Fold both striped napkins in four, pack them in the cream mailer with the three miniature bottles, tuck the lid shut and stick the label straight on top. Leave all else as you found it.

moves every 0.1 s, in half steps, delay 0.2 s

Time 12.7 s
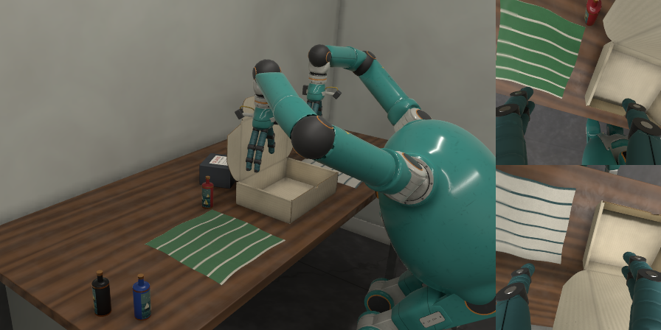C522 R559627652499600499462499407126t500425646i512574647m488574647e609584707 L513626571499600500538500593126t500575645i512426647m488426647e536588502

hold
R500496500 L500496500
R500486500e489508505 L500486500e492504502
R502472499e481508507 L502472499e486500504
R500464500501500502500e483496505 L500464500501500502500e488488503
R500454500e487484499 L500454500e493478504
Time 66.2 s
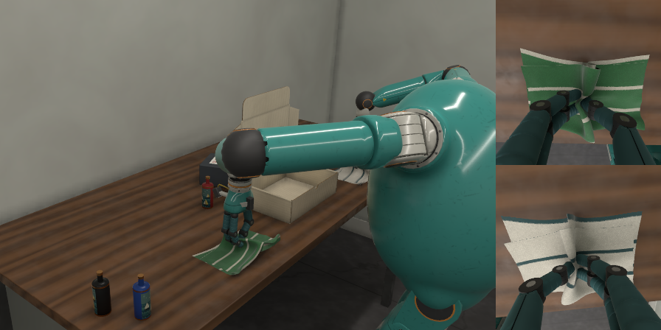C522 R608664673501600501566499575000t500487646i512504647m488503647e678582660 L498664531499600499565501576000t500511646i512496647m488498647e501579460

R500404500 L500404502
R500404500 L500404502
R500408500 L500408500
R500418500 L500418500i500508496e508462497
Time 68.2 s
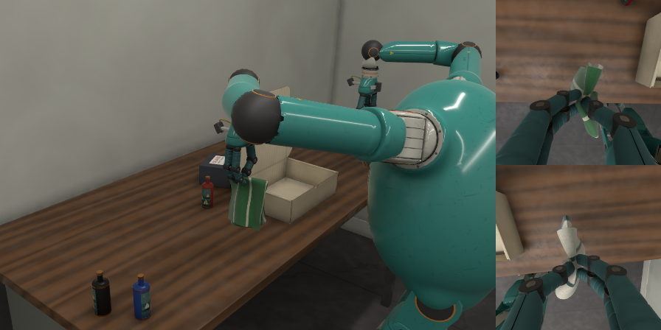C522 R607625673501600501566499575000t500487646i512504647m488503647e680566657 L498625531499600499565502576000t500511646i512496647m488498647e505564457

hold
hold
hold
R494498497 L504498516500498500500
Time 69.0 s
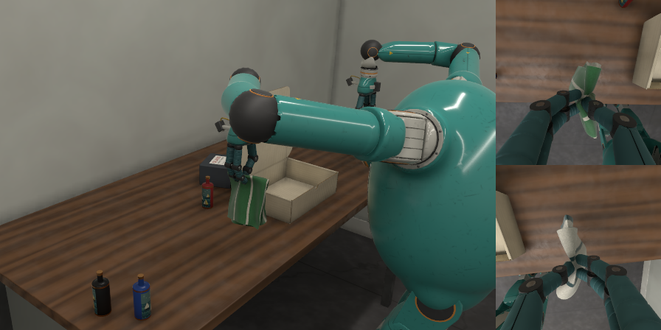C522 R605625671501600501565499576000t500487646i512504647m488503647e677570659 L500624537499600499564502577000t500511646i512496647m488498647e501565465

R449494471500496502500 L535490603e485500604
R449496469500496502500 L535490605502496500500e493496607
R449496469500496500500 L537490605e499498609
R451496471498496500500 L539496601502498500500e507502604
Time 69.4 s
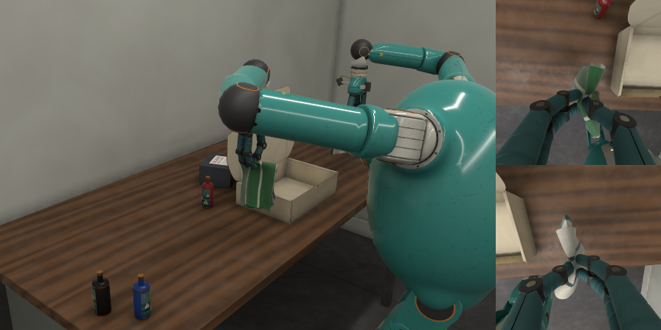C522 R594623665500600501563499578000t500487646i512504647m488503647e666578664 L508622559499600499562501578000t500511646i512496647m488498647e498565488

R453494475 L542498594502498500500e514502597
R466494481500498502500e464502504 L545504582e517502587
R478500486e478496502 L545518570e518508577
R489498493e490494501 L535530551
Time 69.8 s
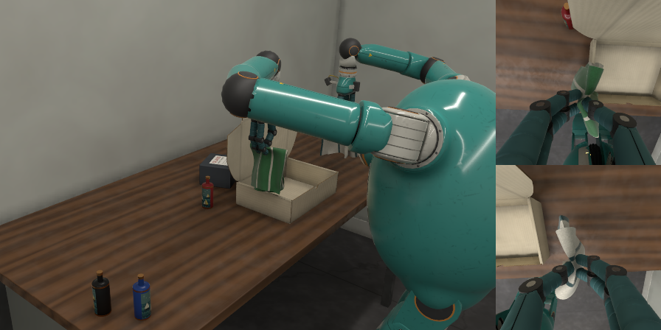C522 R583622659500600500561499579000t500487646i512504647m488503647e655581666 L517621581500600500560500580000t500511646i512496647m488498647e500566510

L521544530
L507562507
L497570492
R500500500 L495572492
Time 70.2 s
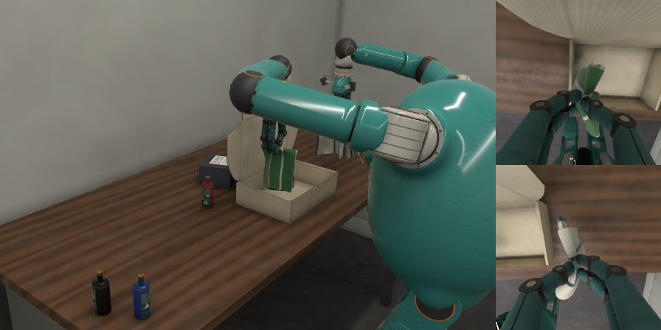C522 R581622658500600500561500579000t500487646i512504647m488503647e654580666 L523630590500600500560500580000t500511646i512496647m488498647e502571518

L500570500
L511564513
L519560524
L524556534
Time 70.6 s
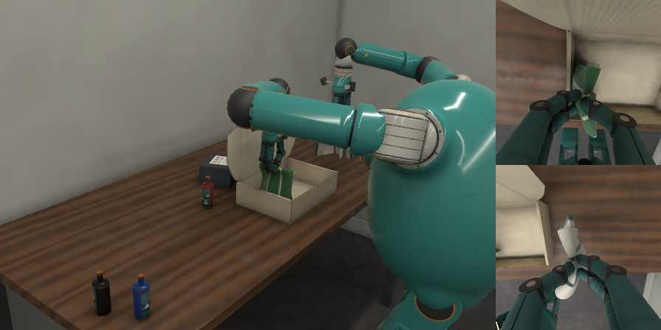C522 R581622658500600500561500579000t500487646i512504647m488503647e654580666 L523645590500600500560500580000t500511646i512496647m488498647e502579519

L528554539
L530552541
L532550541
L530546541
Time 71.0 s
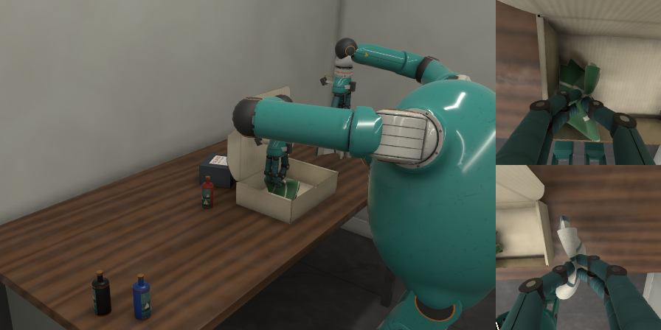C522 R581622658500600501561500579000t500487646i512504647m488503647e654580666 L529658597500600500560500580000t500511646i512496647m488498647e506587528

L530542539
L528532537
L526522534i500507497
L519514524t500495497i500501498m500502498
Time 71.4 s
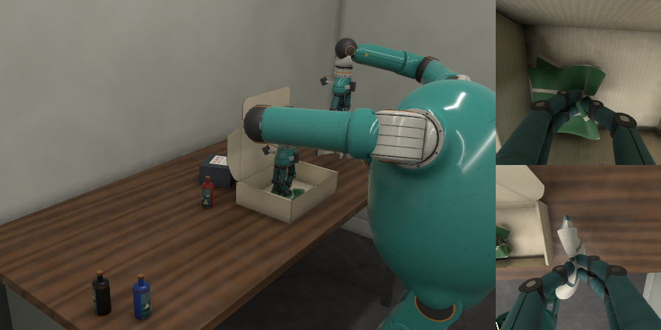C522 R581622658500600501561500579000t500487646i512504647m488503647e654580666 L536668606501600500560500580000t500511646i512496647m488498647e513593538

L512508515t500504499i500491499m500490499
L505504510t500510500i500484500m500483500
L503502506t500512501i500484501m500482500
L502500504t500508501m500489501
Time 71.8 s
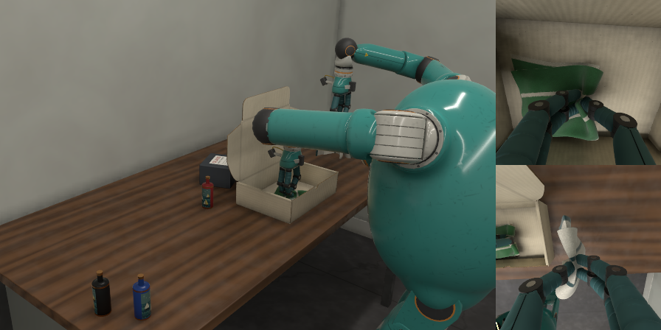C522 R581622658500600500561500579000t500487646i512504647m488503647e654580666 L539670611500600500560500580003t500513645i512492646m488493646e517595542

L502500502t500503500m500495500
L502500502
L502502504
hold
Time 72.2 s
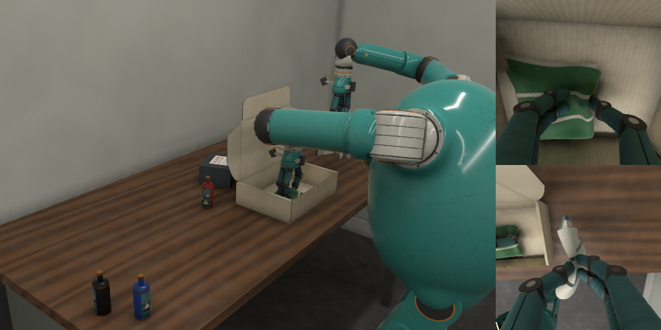C522 R581622658500600500561500579000t500487646i512504647m488503647e654580666 L540670612500600500560500580026t500522646i512479647m488479647e517595542

hold
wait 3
L502498500
hold
hold
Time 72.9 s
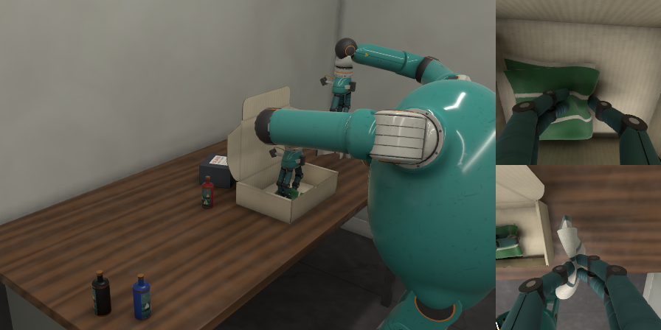C522 R581622658500600500561500579000t500487646i512504647m488503647e654580666 L540671612500600500560500580026t500522645i512479647m488479647e518595543

hold
L500484498
L500462496
R498500496 L499434492
R491500491 L497414488
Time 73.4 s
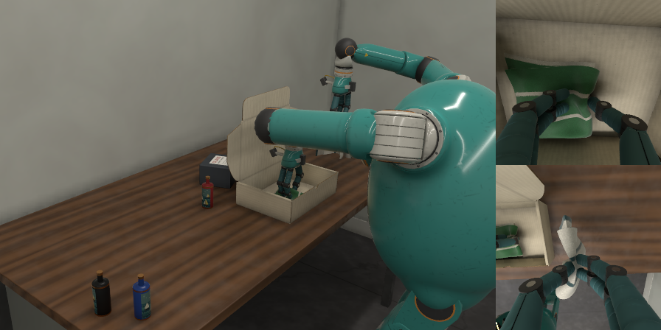C522 R581622658500600500561500579000t500487646i512504647m488503647e654580666 L540668612500600500560500580026t500522645i512479647m488479647e517592542

R477500476 L489410473
R462502462e456494503 L477418454
R448504445e438496500 L458434428
R437502434e423496498 L444450407498498500500
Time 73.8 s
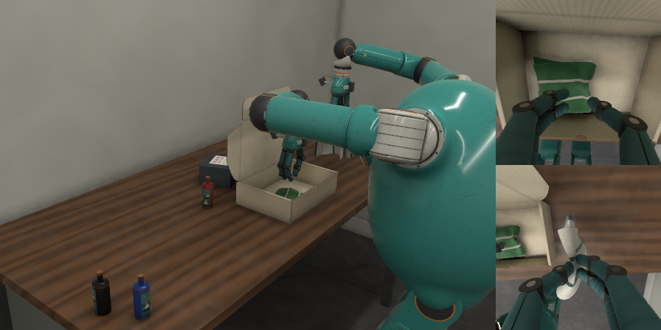C522 R578622654500600500561500579000t500487646i512504647m488503647e648581666 L539650607500600501561499580026t500522645i512479647m488479647e510582535

R432502429e417492492 L439462396496496502500
R435506430e416500489 L440478390491490507500t500504500i500496500m500496500
R446514443 L444494389482478518500t500512500i500488500m500488500
R462528460 L452516388473466529500t500518500i500482500m500482500
